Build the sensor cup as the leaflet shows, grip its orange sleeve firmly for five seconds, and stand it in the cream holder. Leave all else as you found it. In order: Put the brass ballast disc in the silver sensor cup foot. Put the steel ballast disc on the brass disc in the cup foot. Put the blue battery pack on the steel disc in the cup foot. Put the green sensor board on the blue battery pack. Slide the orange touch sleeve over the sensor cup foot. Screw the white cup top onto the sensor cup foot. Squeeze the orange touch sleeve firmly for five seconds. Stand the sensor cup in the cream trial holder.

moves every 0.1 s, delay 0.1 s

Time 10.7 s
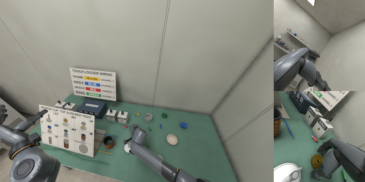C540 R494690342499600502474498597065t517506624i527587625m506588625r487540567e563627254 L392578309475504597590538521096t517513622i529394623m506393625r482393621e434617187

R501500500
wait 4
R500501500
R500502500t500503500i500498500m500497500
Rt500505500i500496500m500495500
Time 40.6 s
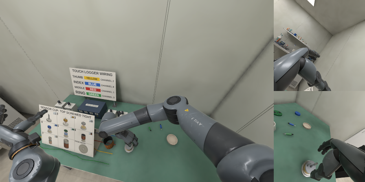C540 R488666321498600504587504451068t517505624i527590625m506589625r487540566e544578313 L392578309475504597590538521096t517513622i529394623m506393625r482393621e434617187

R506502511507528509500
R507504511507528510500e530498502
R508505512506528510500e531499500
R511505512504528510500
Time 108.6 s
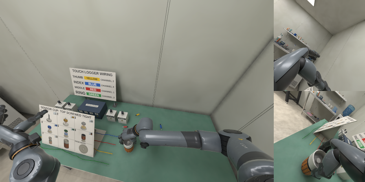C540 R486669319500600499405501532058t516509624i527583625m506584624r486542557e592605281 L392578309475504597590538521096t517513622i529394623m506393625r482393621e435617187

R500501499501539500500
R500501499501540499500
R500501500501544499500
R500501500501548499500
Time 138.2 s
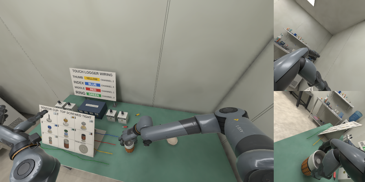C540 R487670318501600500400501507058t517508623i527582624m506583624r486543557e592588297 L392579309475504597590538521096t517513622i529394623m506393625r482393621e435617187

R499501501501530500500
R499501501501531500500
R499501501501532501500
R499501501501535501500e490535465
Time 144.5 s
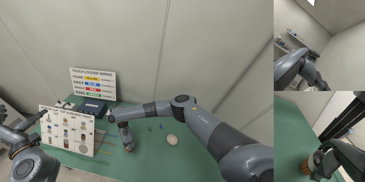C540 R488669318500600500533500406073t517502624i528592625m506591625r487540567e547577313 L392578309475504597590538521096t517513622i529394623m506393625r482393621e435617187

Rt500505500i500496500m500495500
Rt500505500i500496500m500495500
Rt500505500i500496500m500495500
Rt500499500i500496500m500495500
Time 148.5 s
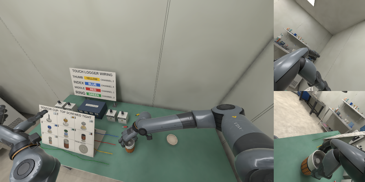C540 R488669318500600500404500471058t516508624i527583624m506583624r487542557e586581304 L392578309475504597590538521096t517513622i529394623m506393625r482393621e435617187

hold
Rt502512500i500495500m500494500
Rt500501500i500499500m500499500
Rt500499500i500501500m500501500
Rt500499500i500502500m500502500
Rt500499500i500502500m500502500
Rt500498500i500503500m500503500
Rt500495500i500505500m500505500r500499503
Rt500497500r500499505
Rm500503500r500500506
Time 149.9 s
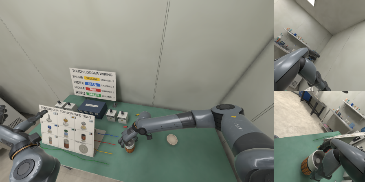C540 R488669318500600501407501463076t517500624i528593625m506593625r487540566e585581305 L392578309475504597590538521096t517513622i529394623m506393625r482393621e435617187

R500500499499471500500r500500501
R499500499500472500500
R499499500500485500500
hold
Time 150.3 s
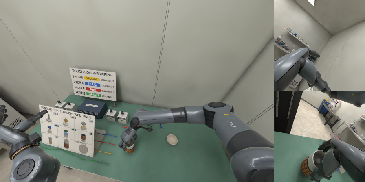C540 R488669317500600500425500434076t517500624i528593625m506593625r487540567e579581308 L392579309475504597590538521096t517513622i529394623m506393625r482393621e435617187

hold
hold
Rt500505500i499495500m500495500
hold
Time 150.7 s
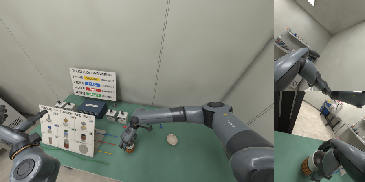C540 R488669318500600500425500434072t517502624i528591625m506591625r487540567e578581308 L392578309475504597590538521096t517513622i529394623m506393625r482393621e435617187

Rt500505500i499495500m500495500
Rt500505500i499495500m500495500
Rt500505500i500495500m500495500
Ri500495500m500495500
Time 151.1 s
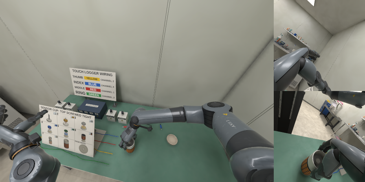C540 R488669318500600500425500434061t517507624i527585625m506584625r487540567e578581308 L392578309475504597590538521096t517513622i529394623m506393625r482393621e435617187

Rt500499500i500499500m500495500
Rt500506500i500497500m500497500r500500499
Rt501515500i500493500m500495499r500500497
Rt501522498i499490499m500492498
R500501500500504500500r500500497
R500502500500511500500t501521498i499489499m500490498r500500497
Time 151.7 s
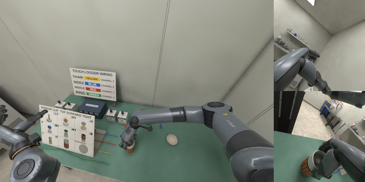C540 R488669318500600500423500436058t517509624i527584624m506584624r487540564e578581308 L392578309475504597590538521096t517513622i529394623m506393625r482393621e435617187

R500503500500518500500r500500497
R500503500500522500500r500500497
R500502500500524500500t502521498r500500497e514496495
R500502501500525500500
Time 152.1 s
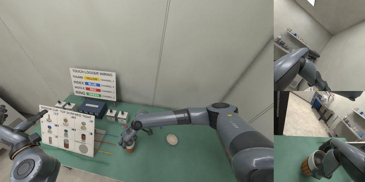C540 R488670318500600500409500458058t516509624i527583624m506583624r487540560e584580306 L392578309475504597590538521096t517513622i529394624m506393625r482393621e435617187

R500502501500525501500r500501498
R500502500500526501500
R500502500500528500500
R500502500500529500500r500501498
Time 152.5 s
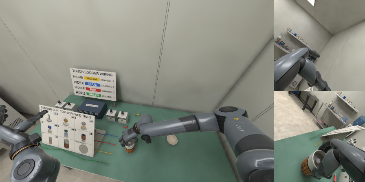C540 R488670318501600500400501502058t516508624i527583624m506583624r487541558e591587298 L392579309475504597590538521096t517513622i529394623m506393625r482393621e435617187

R500502500500530501500
R500502500501531501500
R500502500501532500500
R500502500501534500500
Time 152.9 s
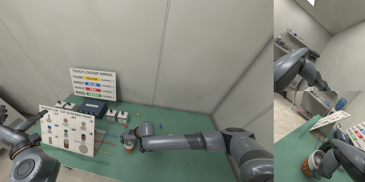C540 R488670318500600499411500546058t516509624i527583624m506583624r487542556e594603283 L392579309475504597590538521096t517513622i529394623m506393625r482393621e435617187

R500502500501536500500
R500502500500539500500e480533464
R501502500500544500500
R501501500501548499500e462531467
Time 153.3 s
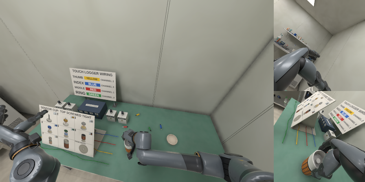C540 R488670318499600499445501583058t516509624i527583624m506583624r487542556e585617266 L392579309475504597590538521096t517513622i529394623m506393625r482393621e435617187

R501501500501550499500
R501501500501550499500
R501501500501549499500e447515482
R501501500501547499500
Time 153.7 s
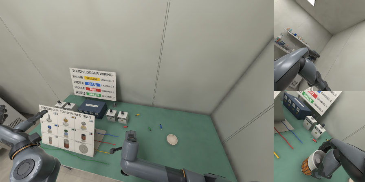C540 R488670318499600499516501599058t516509624i527583624m506584624r487542556e564627256 L392578309475504597590538521096t517513622i529394623m506393625r482393621e435617187

R501501499500546499500
R502501499500545499500t503521498r500501500e453498497
R501501499500535499500e468495508
R500501499500518499500
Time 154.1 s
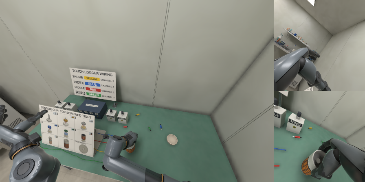C540 R489670318499600500577501564058t517509624i527584624m506584624r486543556e546627254 L392579309475504597590538521096t517513622i529394623m506393625r482393621e435617187

hold
hold
hold
R500500499t501512500i499494500m500494500
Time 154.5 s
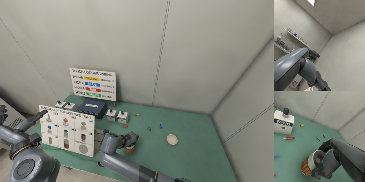C540 R489670318500600500580500560058t517509624i527584624m506584624r486543556e544627255 L392579309475504597590538521096t517513622i529394624m506393625r482393621e435617187

Rt500501500i500499500m500499500
Rt500499500i500501500m500501500
Rt500498500i500501500m500501500
Rt500498500i500502500m500502500
Rt500497500i500502500m500502500
Rt500496500i500505500m500505500r500499503
Rr500498506
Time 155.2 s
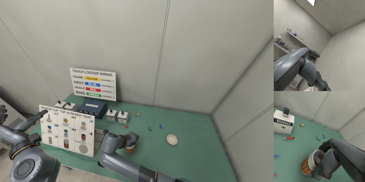C540 R489670318500600500580500560067t517505624i527588625m506588625r486543557e544627255 L392579309475504597590538521096t517513622i529394623m506393625r482393621e435617187

Ri500502500m500503500r500498507
Rr500499506
R501500500500497500500t500496500i500504500m500504500r500499505
R501498500501489500500
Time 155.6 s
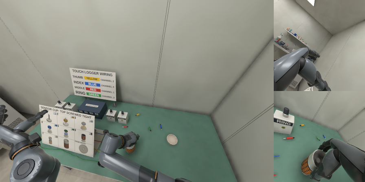C540 R489670318500600500577500564075t517501624i528592625m506592625r487540566e545627254 L392579309475504597590538521096t517513622i529394623m506393625r482393621e435617187

R501498500501477500500
R501499500500462500500e545500509
R500500500499451500500
R500500501499448500500
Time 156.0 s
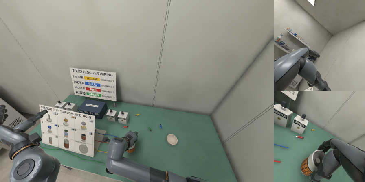C540 R489670318501600500536500593079t517499624i528594625m506594625r487540566e562626258 L392579309476504597590538521096t517513622i529394623m506393625r482393621e435617187

R500500500500448500500e557483520
R499500500500447501500
R499500500499447501500
R500499500499448500500e541464535
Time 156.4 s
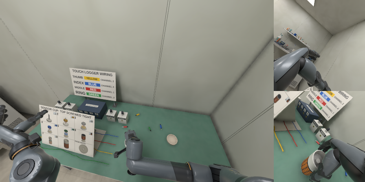C540 R488670318501600500458500591079t517499624i528594625m506594625r487540566e585617268 L392578309476504597590538521096t517513622i529394623m506393625r482393621e435617187

R500499500499451500500
R500499501499455501500
R500499501499460501500
R500499501499463501500
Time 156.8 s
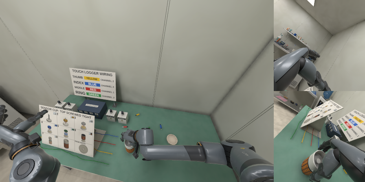C540 R488670317501600501409500542079t517499624i528594625m506594625r487540566e594600285 L392578309475504597590538521096t517513622i529394623m506393625r482393621e435617187

R500499501499466501500
R500499501499468500500
R500499502499469500500
R500499502499470500500
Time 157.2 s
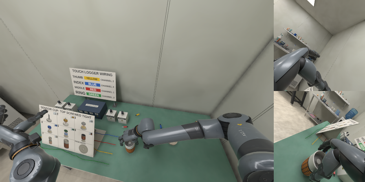C540 R488670317500600501400500493079t517499624i528594625m506594625r487540566e590581302 L392578309475504597590538521096t517513622i529394623m506393625r482393621e435617187

R500499502499471499500
R500499502500472499500
R499499500500472499500
R499499499499470499500
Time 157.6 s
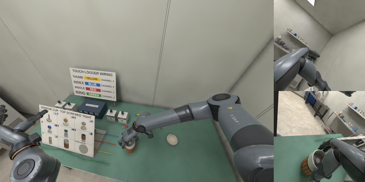C540 R489670318500600501415501447079t517499624i528594625m506594625r487540566e580573310 L392578309475504597590538521096t517513622i529394623m506393625r482393621e435617187

R500499499499466499500
R500500500499460499500
R499500500499454499500
R499499500499449499500e454504507
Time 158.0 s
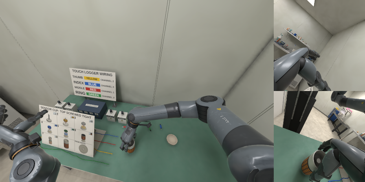C540 R489670317500600501455500411079t517499624i528594625m506594625r487540566e568578312 L392578309475504597590538521096t517513622i529394623m506393625r482393621e435617187

R499499500500447499500t500501500i500499500m500499500
R500499500500447499500t500506501i500496501m500497500r500500499
R500499500500457498500t500501500i500499500m500499500r500501500e463498500
R500499501500479498500t500506501i500496501m500497500r500500499
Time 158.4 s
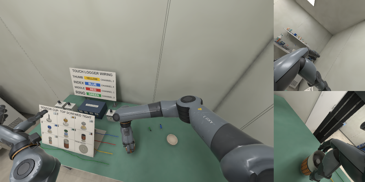C540 R489670317500600500531500405074t517502624i528592625m506592625r487540566e550578313 L392579309475504597590538521096t517513622i529394623m506393625r482393621e435617187

Rt500498500i500501500m500501500r500500501
hold
Rt500497499
Rt500501499i500497499m500495500
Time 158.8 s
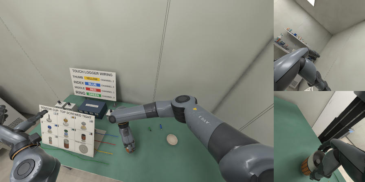C540 R489670317500600500532500405076t517501624i528593625m506593625r487540567e548578313 L392579309475504597590538521096t517513622i529394623m506393625r482393621e435617187

R499499499500499500500m500495500
Rt500504500i500496500m500495500
R500500500t500505500i499494500m500495500
Rt500505500m500495500
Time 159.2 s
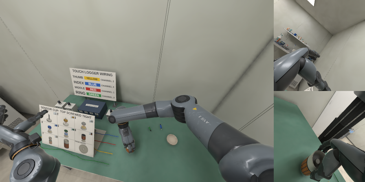C540 R489670317500600500533500406067t517504624i527588625m506587625r487540567e548578313 L392579309475504597590538521096t517513622i529394623m506393625r482393621e435617187

Rt500505500i500495500m500495500
Rt499500500i500495500m500495500
Rt500499500i500495500m500500499
Rt500510500m500496499r500500499
Rt501523498i499492499m500491498r500500497
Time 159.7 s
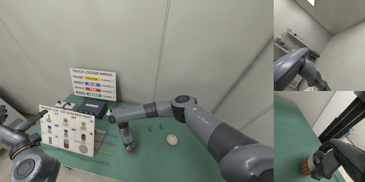C540 R489670317500600500533500406061t517506624i527582625m506583624r487540567e548578313 L392579309475504597590538521096t517513622i529394623m506393625r482393621e435617187

Rt502533496i499487499m500486498
Rr500500497
R500500499500504500500t502531495i499484498m500484497r500500497
R500502499500511500500r500500497
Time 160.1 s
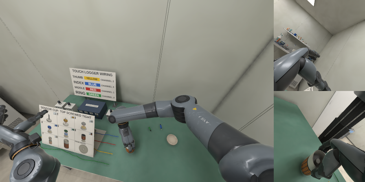C540 R489670317500600500531500405057t516509624i527582625m506583624r487540563e549578313 L392579309475504597590538521096t517513622i529394623m506393625r482393621e435617187

R500503499500522500500t503531495r500500497
R500502499501535501500e529502500
R500502499501544501500m500485497r500500497
R500503500500547501500e539498497
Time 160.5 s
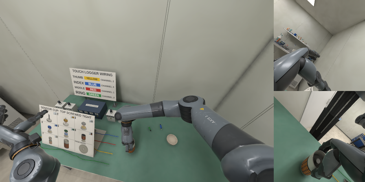C540 R489670317500600501474501403057t516508624i527582624m506582624r487540559e560579313 L392579309476504597590538521096t517513622i529394623m506393625r482393621e435617187

R500502500500546501500
R500502500500541500500r500501499
R500502501500537501500e528494495
R500502501500534501500
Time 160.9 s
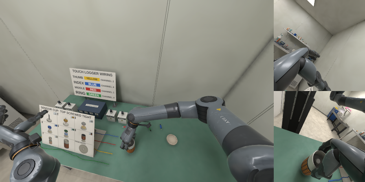C540 R488670317500600500428500431057t516508624i527582624m506582624r487541558e575576311 L392579309476504597590538521096t517513622i529394623m506393625r482393621e435617187

R500502501500526500500r500501499
R500502501500513500500
hold
hold
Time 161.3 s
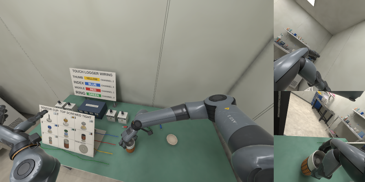C540 R488670318500600500414500450057t516508624i527582624m506582624r487542557e579574310 L392579309475504597590538521096t517513622i529394623m506393625r482393621e435617187

hold
R500505500
R500508500500501500500
R501509501500506500500
R501509501500512500500
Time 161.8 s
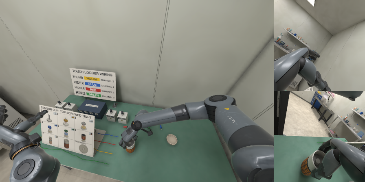C540 R488670318500600500412500453057t516508624i527581624m506582624r487542557e579574311 L392578309475504597590538521096t517513622i529394623m506393625r482393621e434617187

R501508501500514500500
R501509501500514500500
R501509501500509500500
hold
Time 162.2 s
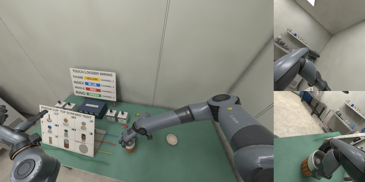C540 R488670318500600501405500470057t517508624i527581624m506582624r487542557e582573310 L392578309475504597590538521096t517513622i529394623m506393625r482393621e434617187

hold
hold
Re502511496
Re506518491
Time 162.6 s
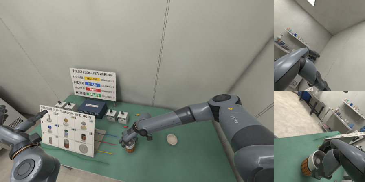C540 R488670318500600501405500470057t517508624i527581624m506582624r487542557e583574309 L392578309475504597590538521096t517513622i529394623m506393625r482393621e435617187

Re506519490
hold
hold
hold
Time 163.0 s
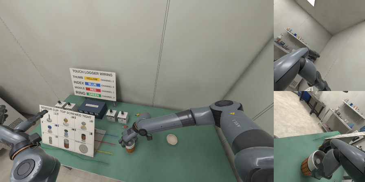C540 R488670318500600501405500470057t517508624i527581624m506582624r487542557e584578307 L392578309475504597590538521096t517513622i529394623m506393625r482393621e435617187

R501510500
R501511500499501500500
R501511501499507500500
R501510501499515500500
R501509500499521500500
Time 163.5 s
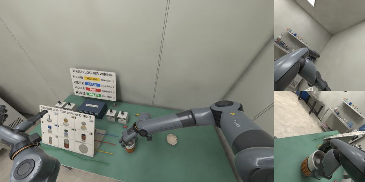C540 R488670318500600501403500478057t517507624i527581624m506581624r487542557e586579306 L392578309475504597590538521096t517513622i529394623m506393625r482393621e435617188

R501509500500523500500
R501510500500523500500
R501510500500523500500
R501510500500523500500
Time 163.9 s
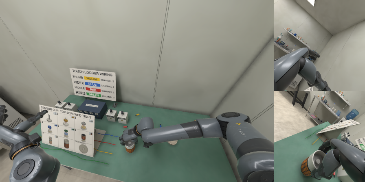C540 R488670318500600500401500511057t516507623i527581624m506581624r487542557e592591295 L392578309475504597590538521096t517513622i529394623m506393625r482393621e434617187

R502510500500523500500
R502510500500524500500
R502510500500525500500
R502510500500525500500
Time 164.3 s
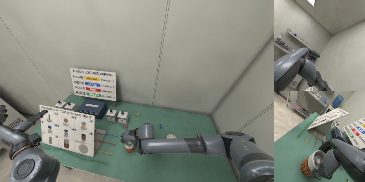C540 R488670318500600501413500549057t515507623i527581624m506582624r487542557e593604282 L392578309475504597590538521096t517513622i529394623m506393625r482393621e435617187

R502511500500525500500
R502511500500525500500
R502511500500525500500
R502511500499524499500
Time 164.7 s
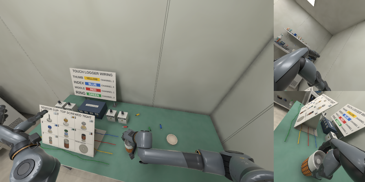C540 R488670319499600501436499577057t513508623i527581624m506582624r487542557e589614270 L392578309475504597590538521096t517513622i529394623m506393625r482393621e435617187

R502511500499525499500
R503511500500526499500
R503511500500525499500
R503511500500518499500
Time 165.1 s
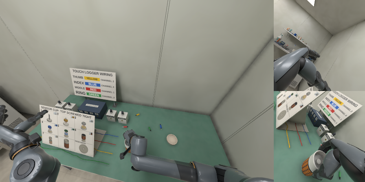C540 R488670319500600500463500593057t510508623i527581624m506583624r487542557e580622262 L392578309475504597590538521096t517513622i529394623m506393625r482393621e435617187

R503511500500509499500t508532495r500501500
hold
R500501501500500500500
hold
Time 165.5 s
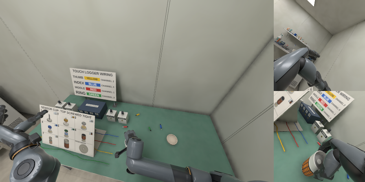C540 R488670319500600501472499596057t510508623i527581624m506583624r486543557e579622260 L392578309475504597590538521096t517513622i529394623m506393625r482393621e435617187

R500502502
Rt506532495
hold
R500500501500500500500t504532495
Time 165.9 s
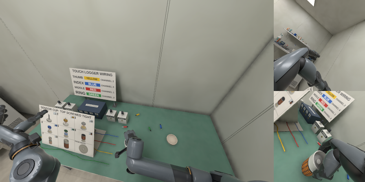C540 R488670319500600501472499596057t511508623i527581624m506582624r486543557e579622260 L392578309475504597590538521096t517513622i529394623m506393625r482393621e435617187

hold
hold
hold
Rt503530496i499487499m500486497
Rt502515500i500494500m500493499
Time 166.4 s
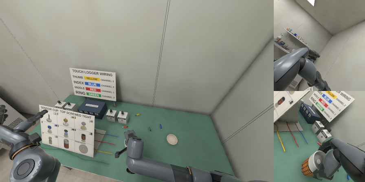C540 R488670319500600500472500596057t511508623i527581625m506583624r486543557e579622260 L392578309475504597590538521096t517513622i529394623m506393625r482393621e435617187

Rt501500500i500500499m500499500
Rt500499500i500501500m500501500
Rt500499500i500502500m500502500
Rt500499500i500502500m500502500
Rt500498500i500503500m500504500
Rt503494500i501509500m500509500r500499504
Rt504493500i501511500m500509500r500498506
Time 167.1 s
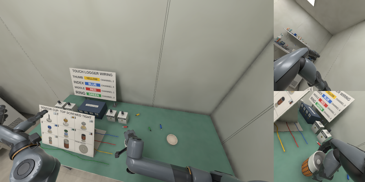C540 R488670319500600500472499596065t511504623i527584624m506586624r486543557e579622260 L392579309475504597590538521096t517513622i529394623m506393625r482393621e435617187

Rt504495500r500498507
Rt503499500r500499505
Rr500499504
Rt501502500i500499500
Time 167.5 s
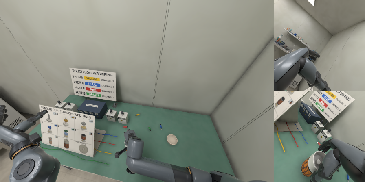C540 R488670319500600500472499596079t516499623i528594624m506594624r487540565e579622260 L392579309475504597590538521096t517513622i529394623m506393625r482393621e435617187

R502501499501504502500t501495500i500505500m500505500
R506501499502509506500m500506500
R508502499503513509500
R509502498503514510500m500502500
